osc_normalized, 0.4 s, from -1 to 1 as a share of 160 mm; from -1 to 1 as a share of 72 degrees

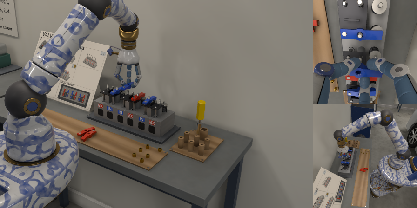R 577 17 166, -1 0 -100, 88 -48 -1, 19, tips 0 -17 146, 10 6 146, -20 11 147. Base. Camera -567 -798 737, 78 46 -43, 52 -85 4

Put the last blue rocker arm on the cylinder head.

[0.004, 0.003, -0.011, -0.005, 0.001, 0.006, 0.94, 0.000, 0.000, 0.000, 0.000, 0.000, 0.000, 0.000, 0.000, 0.000, 0.000, 0.000, 0.000]
